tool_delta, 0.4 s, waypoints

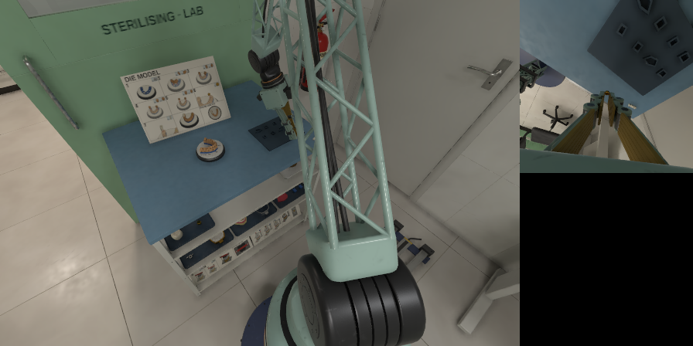R 145 676 794, 39 91 -15, 38 0 93, 10. Base. Camera 761, 0 77 64, 100 0 0

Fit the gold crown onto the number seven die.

R628440423499499499490 B500500500
